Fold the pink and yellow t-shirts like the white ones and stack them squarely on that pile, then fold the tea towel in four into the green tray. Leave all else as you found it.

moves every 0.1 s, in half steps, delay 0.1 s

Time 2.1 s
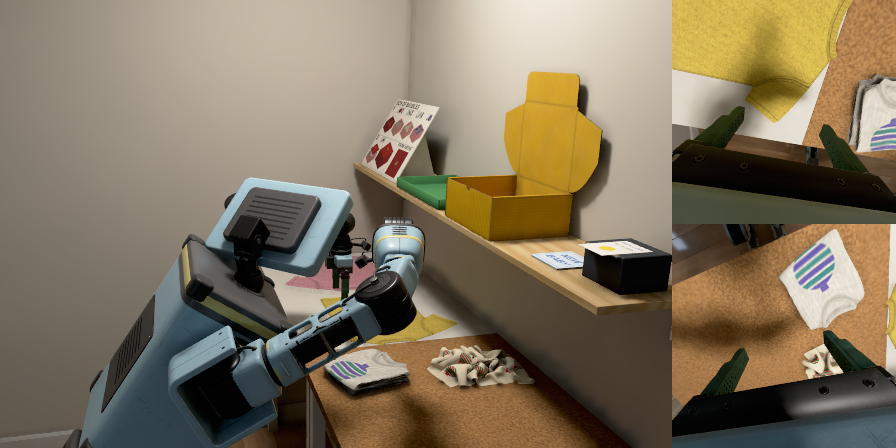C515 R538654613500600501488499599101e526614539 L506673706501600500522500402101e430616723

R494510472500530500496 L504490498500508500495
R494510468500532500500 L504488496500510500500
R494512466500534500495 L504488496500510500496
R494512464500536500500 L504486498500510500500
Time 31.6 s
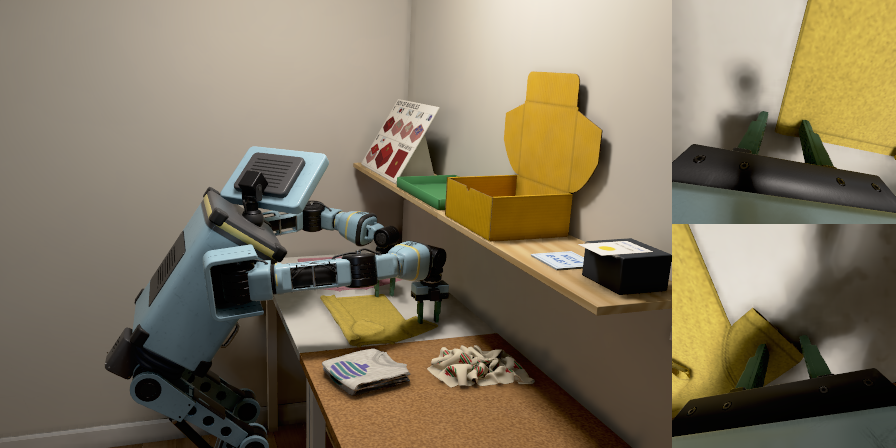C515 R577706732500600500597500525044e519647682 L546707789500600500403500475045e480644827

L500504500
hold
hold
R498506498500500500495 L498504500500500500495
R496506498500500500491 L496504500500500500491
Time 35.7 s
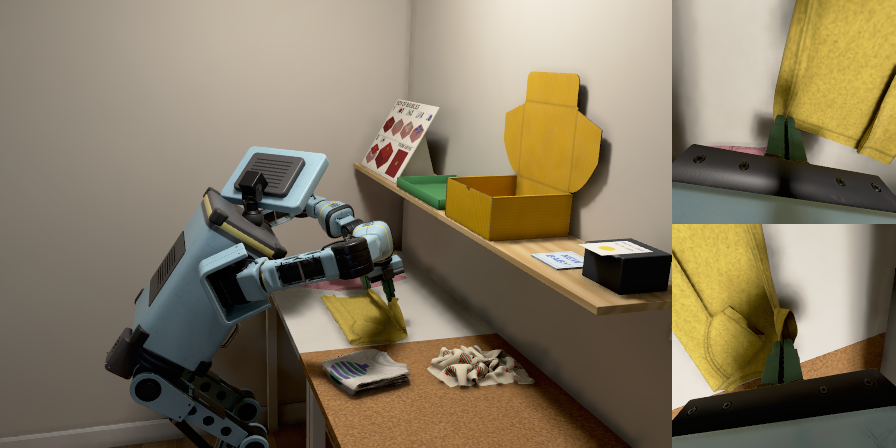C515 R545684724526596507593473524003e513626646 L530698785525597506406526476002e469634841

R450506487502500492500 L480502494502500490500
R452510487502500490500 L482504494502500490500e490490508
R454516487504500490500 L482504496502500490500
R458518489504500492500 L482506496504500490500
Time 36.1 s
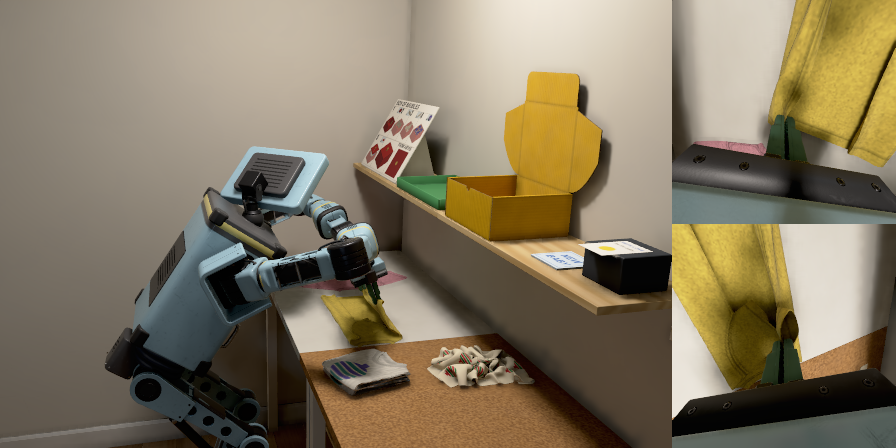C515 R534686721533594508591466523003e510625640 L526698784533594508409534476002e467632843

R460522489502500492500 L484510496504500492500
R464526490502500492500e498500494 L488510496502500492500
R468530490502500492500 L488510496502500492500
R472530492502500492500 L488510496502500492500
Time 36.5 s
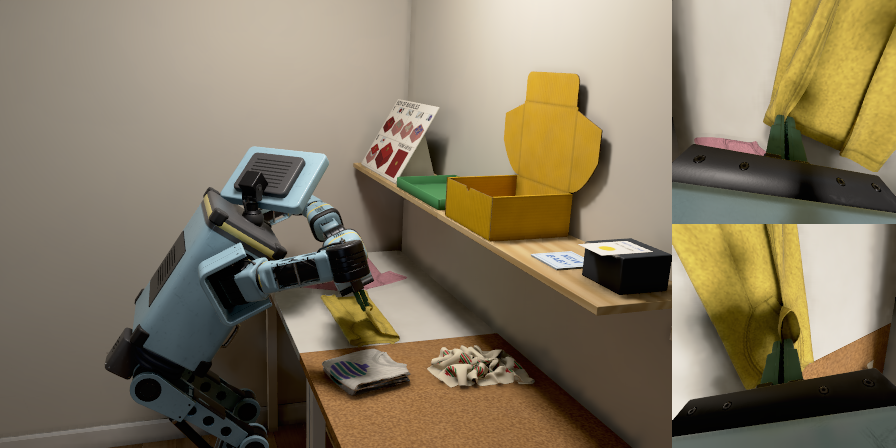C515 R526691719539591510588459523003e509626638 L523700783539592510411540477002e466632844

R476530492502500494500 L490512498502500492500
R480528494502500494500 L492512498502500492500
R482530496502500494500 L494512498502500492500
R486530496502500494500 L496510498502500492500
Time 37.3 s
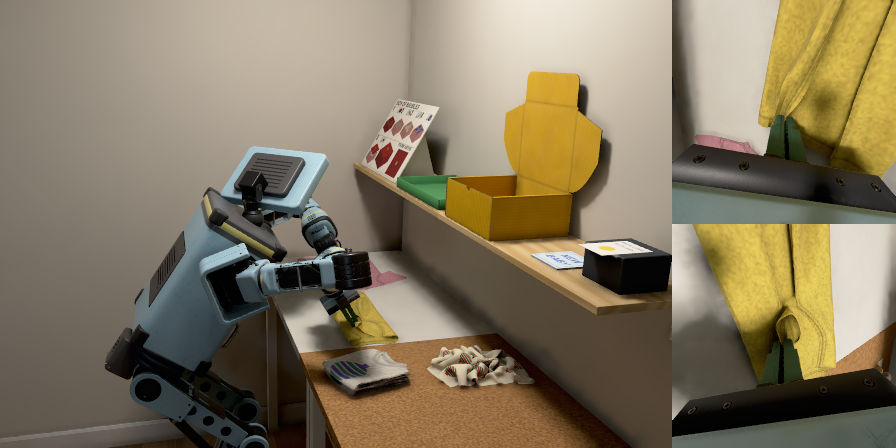C515 R518703717548587513584450521003e512632639 L520705783548587512416549478002e466635845

R500500500
hold
R500500500500500500517 L500500500500500502518
R498500500498500504500 L498500500500500506500
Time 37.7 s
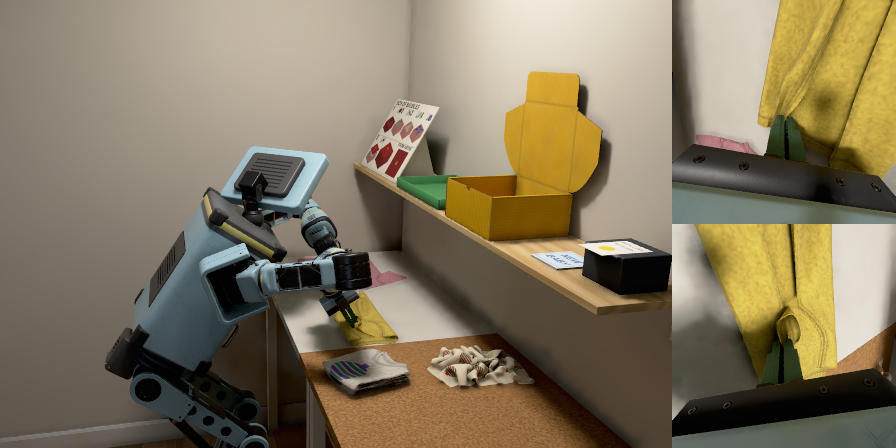C515 R518703717548587513584450521003e512633639 L520705783548587512416550478003e466635845

R494500498496500510500e498488498 L496500498498500510500
R494498498496500516500 L492500498496500514500
R494498498494500516500 L492500498494500516500
R492500498494500516500 L492500498494500516500
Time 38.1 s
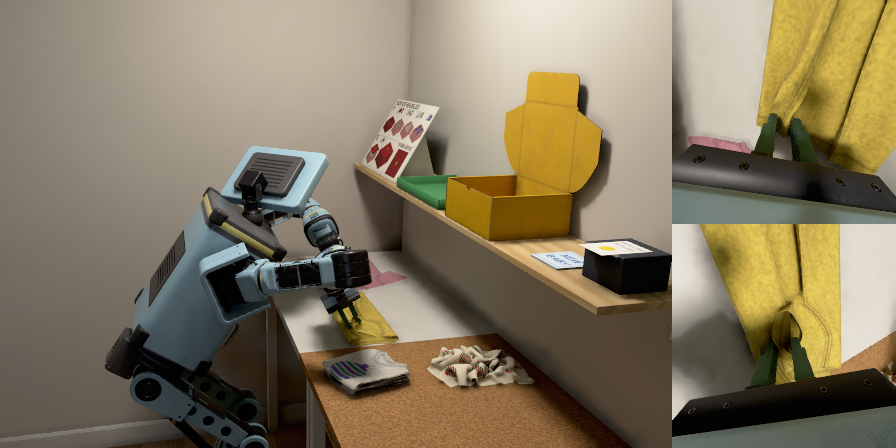C515 R517703717541591511588458522020e512631639 L519705782541591511412542477020e466635845

R494500498496500514500 L494500498496500514500
R492500498496500516500 L492500498496500516500
R490500498494500518503 L490500496496500518503e502492496
R490500496494500520500 L488500496494500520500
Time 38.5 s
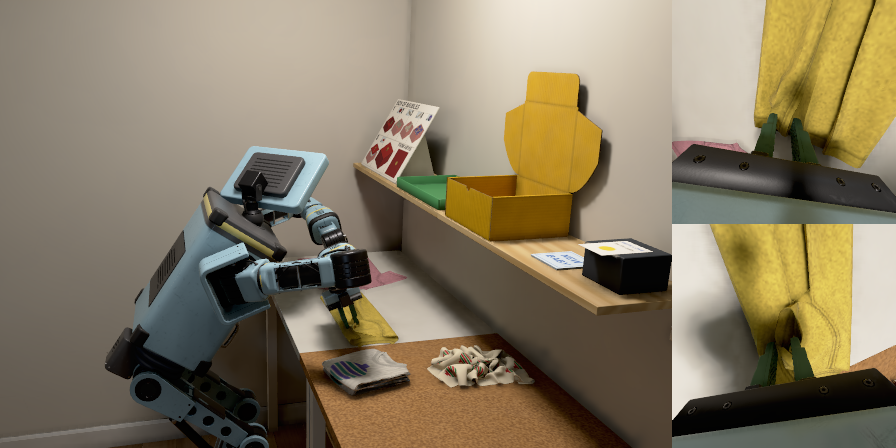C515 R515703716529595507592470524020e511631639 L517705782529595507408530476020e466635845

R490500496494500520503 L488500496494500520500
R488500496494500518500 L486500496494500518500
R486500496496500518500 L486498496496500518500
R486500496496500516500 L484498496496500516500
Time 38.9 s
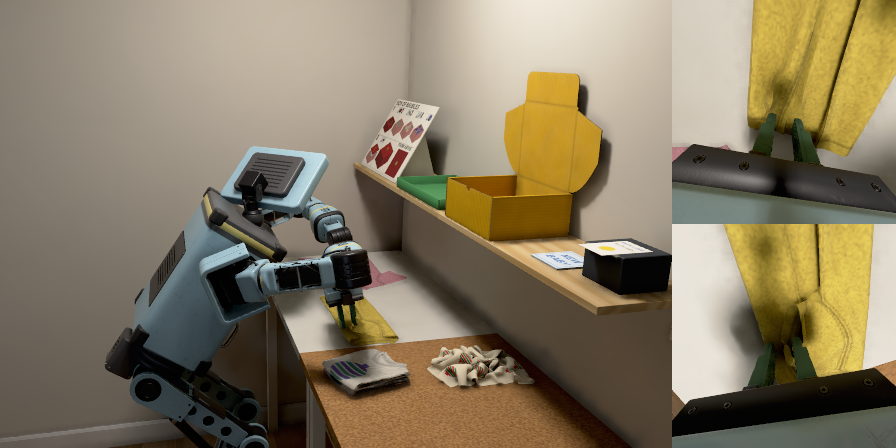C515 R513703716515599504596484525024e512631639 L514705781515599504404516475023e467635844

R484500494496500512500 L482500494496500512503
R482498494496500510500e498492502 L482500496496500512500
R484498496496500512503 L482498496496500512500
R488498498498500512500 L486498496498500510500
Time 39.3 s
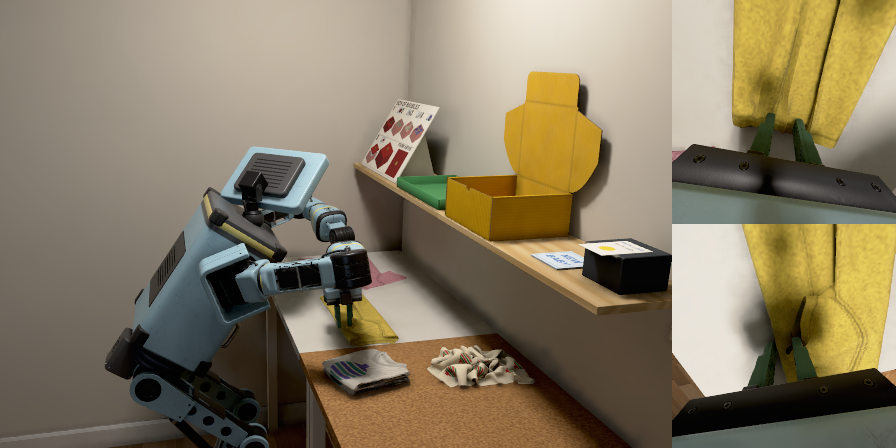C515 R509703715506600501597494525024e511631639 L510704780505600501403505475026e467636844

R492496498498500508504 L488496496498500508505
R498490498498500504500 L490490496
R506480502500500502505 L492480500500500502504
R512468504 L494468500e494478500
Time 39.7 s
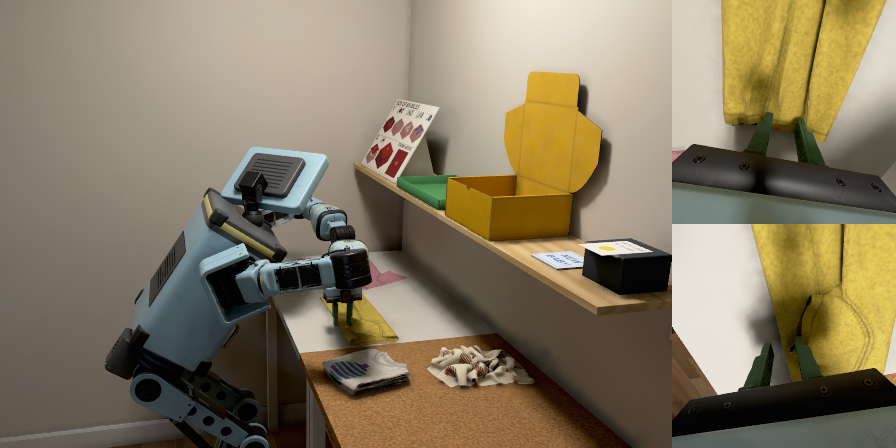C515 R508701715500600500597500525036e511631639 L508703780500600500403500475035e467636844

R518460504500500500504 L496458498500500500505e494470496
R522450506 L496450498
R528444508498500500504 L496444498500500500504
R532436510 L498434500
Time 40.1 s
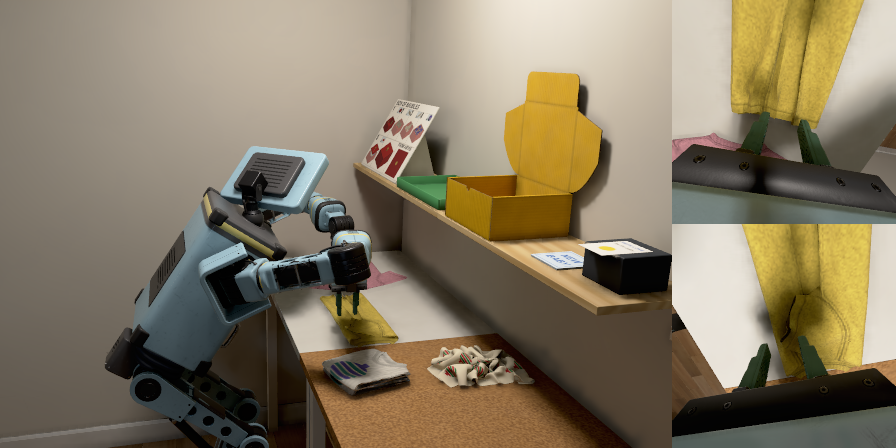C515 R512691716500600500597500525044e510627638 L507693779500600500403500475044e466631844

R532438510 L500436500
R522460506 L500460500
R508486502
hold
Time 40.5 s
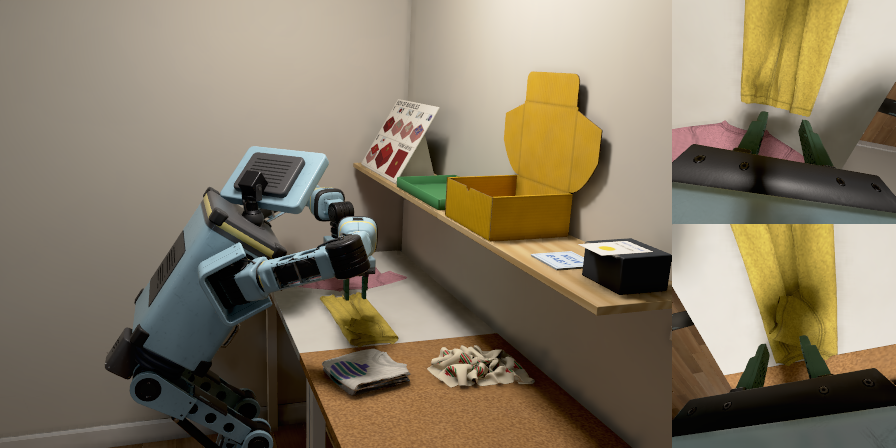C515 R518681717500600500597500525044e509623640 L506682779500600500403500475044e464626844

hold
hold
B500496500
B500489500
B501482500
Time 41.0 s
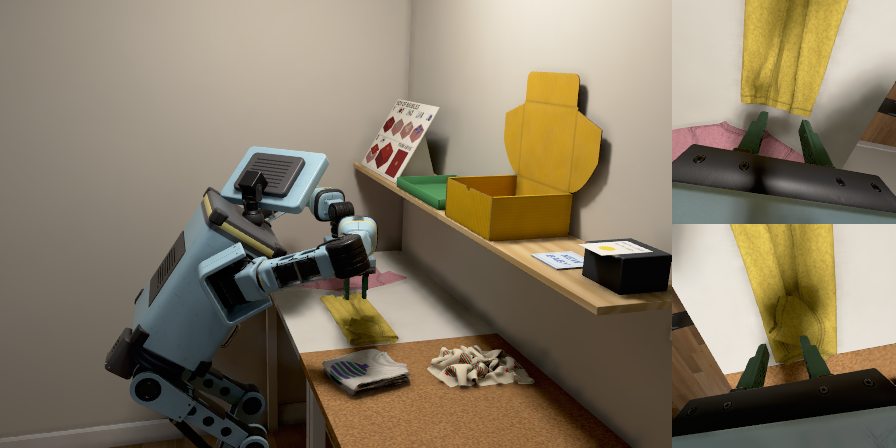C515 R518681716500600500597500525044e510623640 L507682779500600500403500475044e464626843

B501476500
B501471500
B501468501
B501467501
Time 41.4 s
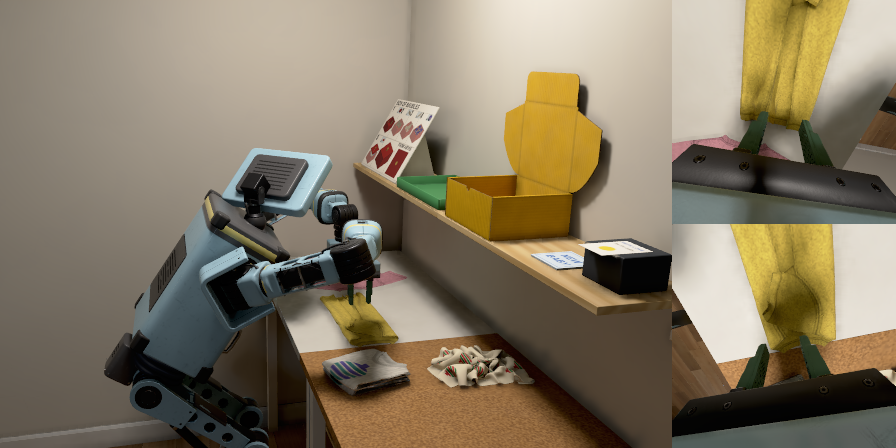C515 R521681706500600500597500525044e512623630 L510682768500600500403500475044e467626834

B502469500
B502472500
L500500502 B501477500
B500483500
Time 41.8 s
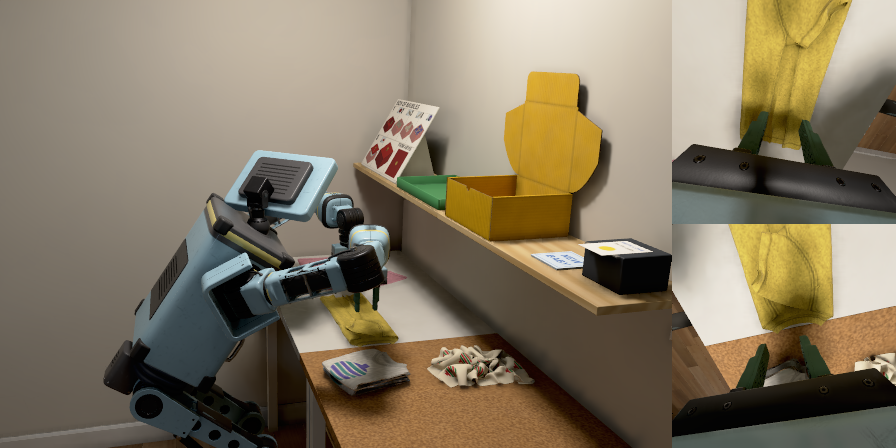C515 R525681693500600500597500525044e517623617 L514682755500600500403500475044e471626821

B500490500
hold
hold
hold
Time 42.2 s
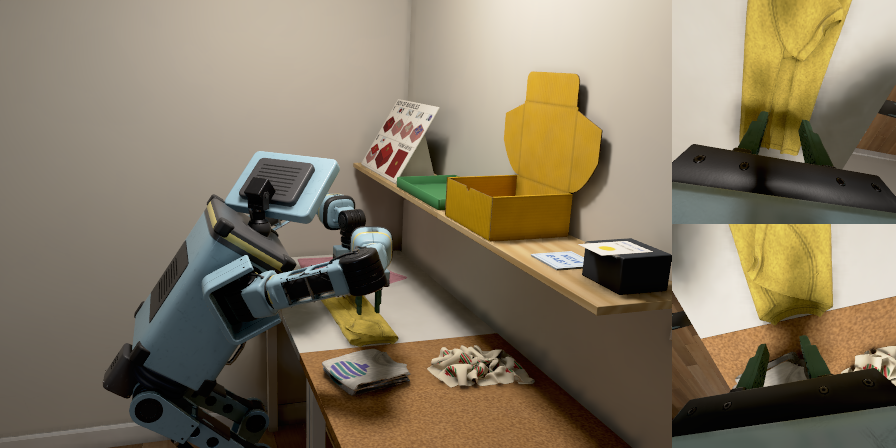C515 R526681689500600500597500525044e518623612 L515682751500600500403500475044e472626816

hold
hold
hold
hold
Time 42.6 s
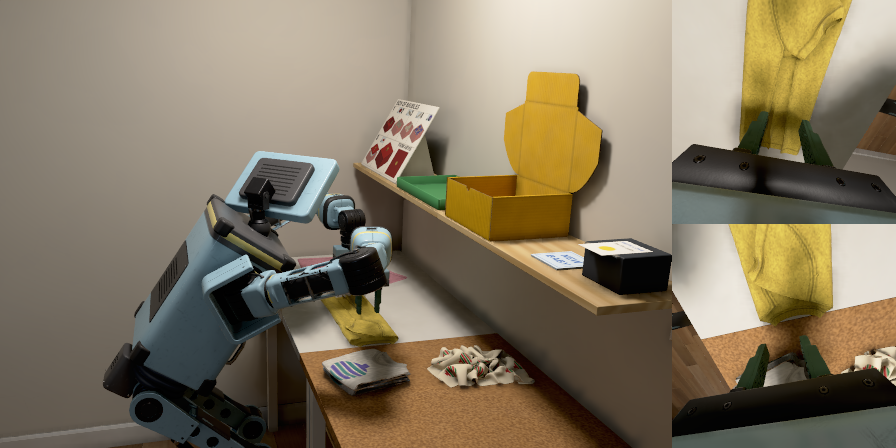C515 R526681689500600500597500525044e518623613 L515682752500600500403500475044e472626816

R508500502500506500500 L498500496500492500500
R516500504500514502500 L496500490500486498500
R518502506500518502500 L496500486500482498500
R520502506500520502500 L494500484500480498500
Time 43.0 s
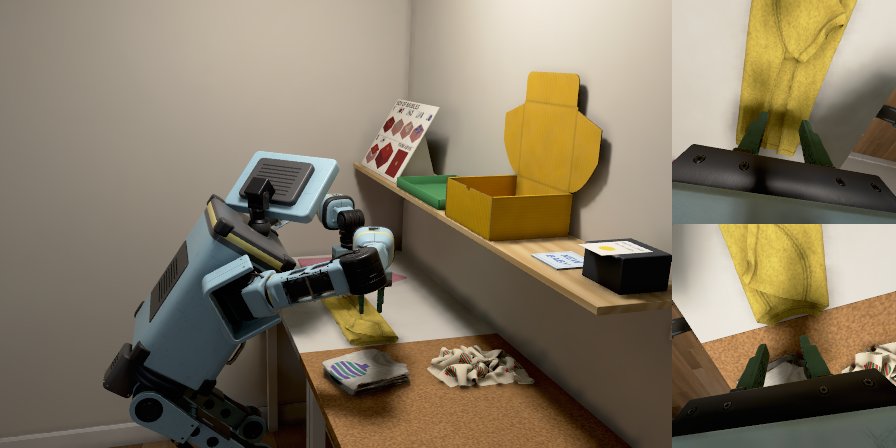C515 R528681690499600500598501518044e518623613 L514682750501600500405501468044e472625816

R522502508498522502500 L494500482502476496500
R524502508498526502500 L496502480502474496500
R526502508500526502500 L496502478500474496500
R526502506500528502500 L496502476500472496500
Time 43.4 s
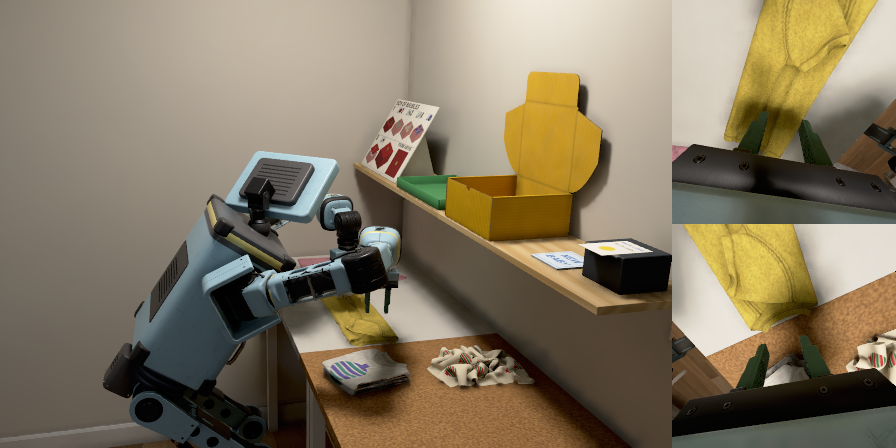C515 R533681691497600499600503501044e519624616 L513682746503600501413504451044e474624813

R526504508500530502500 L496500474500470496500e508480478
R526504508498530502503 L496500470500468496503
R524504508498530502500 L496502468500468496500
R522506508500532502500e502496514 L498504468502468496500
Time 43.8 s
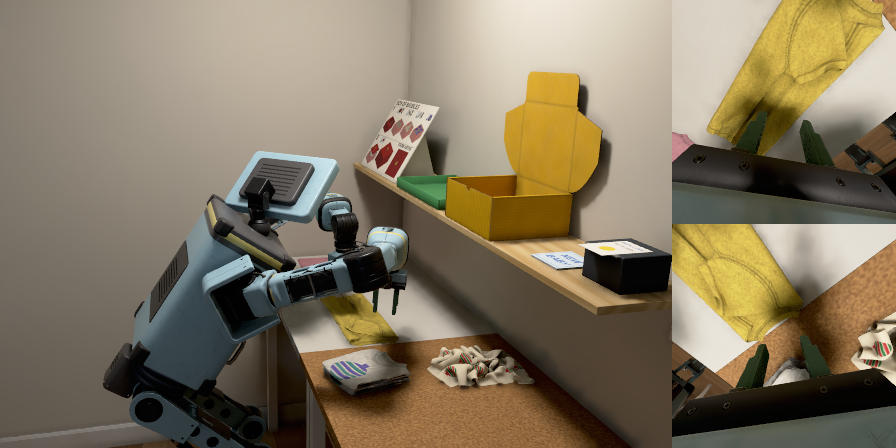C515 R539682693495600499598505478047e520624618 L512683740506600502426506432047e475620809

R522508508500532502500 L500504466502466496500
R522506506500534502500 L500502462500466496500
R518506506500534504500 L499502460500466496500
R514508504500532504500 L502504464500468496500
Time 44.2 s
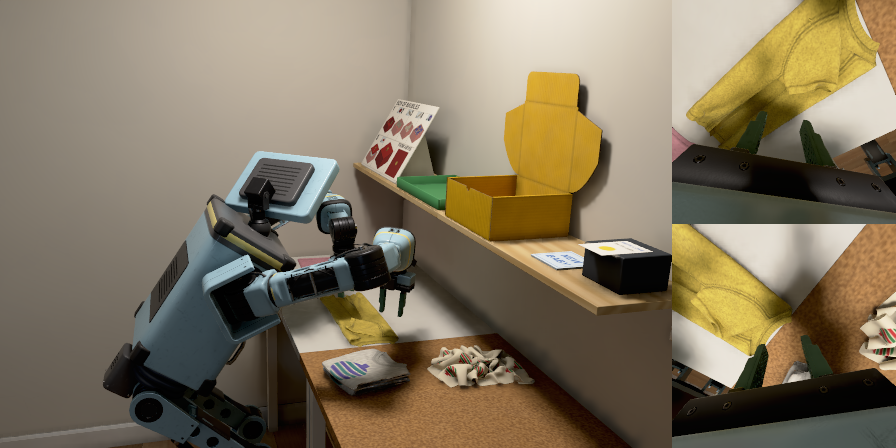C515 R544683694493600501589507454047e521624621 L511683732508600505446508416047e479618802

R510506502498520502500 L502502478500480498500e516512482
L500500492e516536504
Le518554512
L500500500e518560512
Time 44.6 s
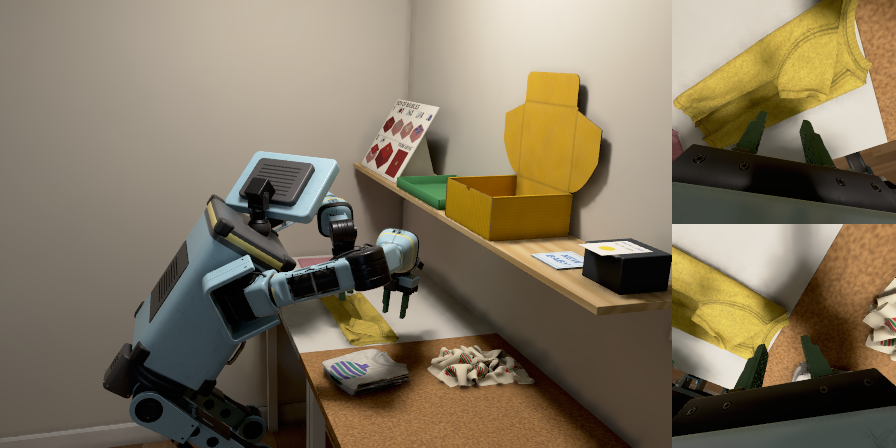C515 R545684695491600501583508444047e522625622 L511684728509599506457509410047e482620797

Le518562508
L502500500500500498500e516556502
R502502502500508500500 L502502490500490498500e516540490
R506506502500522502500 L502504474500476498500e518516472
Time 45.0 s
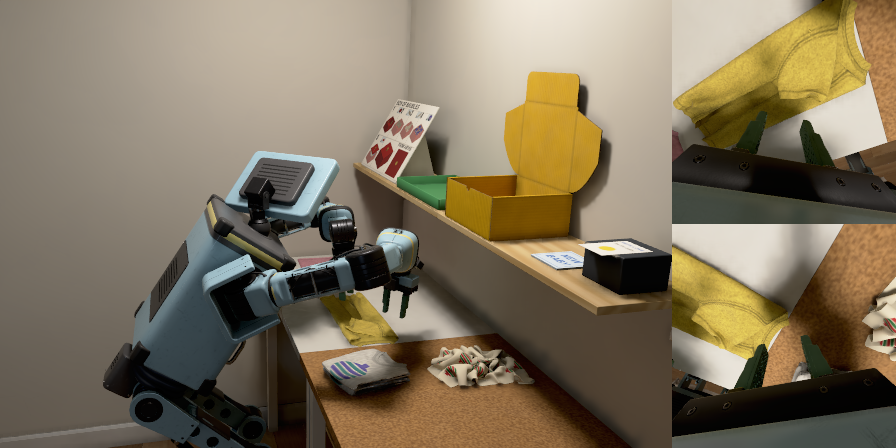C515 R545684695492600501582508444047e522625622 L512684728509599506458509410047e486633799

R508508502500530502500 L502504462502470496500
R506510502500532502500 L503504456502468494500
R502510502498530504500 L505508456500470494500
R502510502498528504500 L505510456498474496500
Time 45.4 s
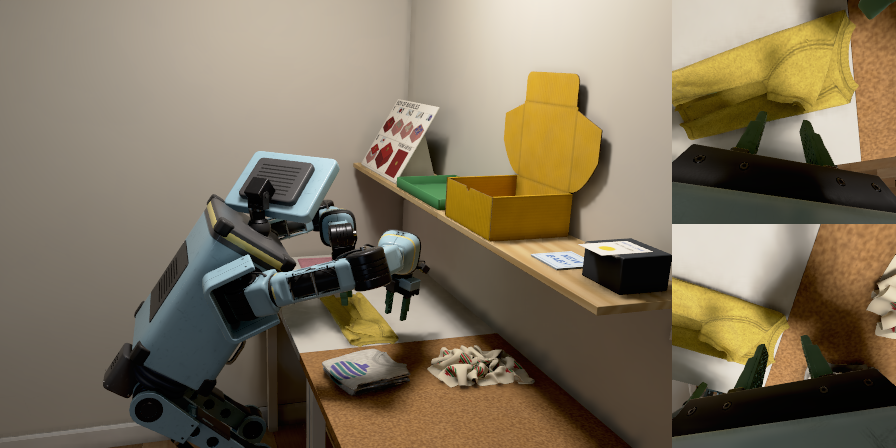C515 R547686695490599503568509427047e522625622 L512685719511599509480511403047e490634791

R502514504498526504500 L507514454498476496500
R500516504498526502500 L507516452500476494500
R500516504498524502500e500496508 L507518452500478494500
R500516504498524502500 L509518454500480496500
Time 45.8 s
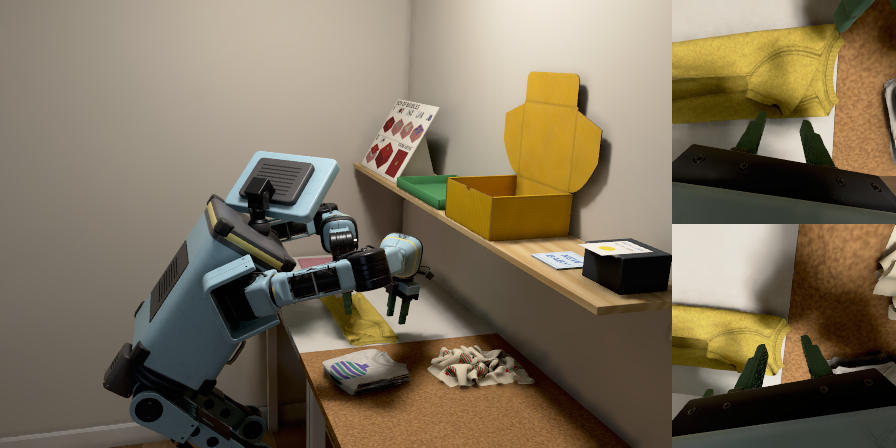C515 R547689696488599504552509415047e522626623 L513688709513599510499511401047e493635781

R500516506498522502500 L509520456498480496500
R498516506498520502500 L509520456498480496500
R500516504500520502500 L507520458500482496500e505500452
R500514504500518502500 L507518460500484496500
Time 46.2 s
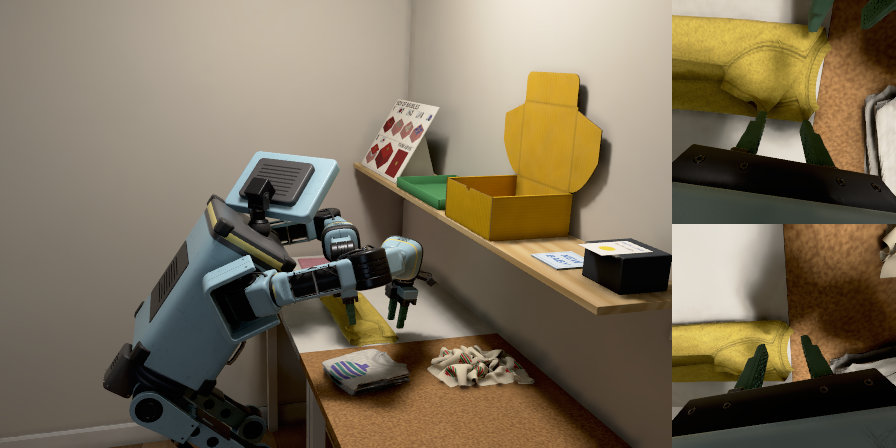C515 R547693697487599504537509407047e523626625 L515692699513598512514510401047e495637770

R498512502498516502500 L508514462498486496500
R498512504498514502500 L508514468498488498500
R500510504500510502500e502504502 L506512478500490498500e504520476
L504506490
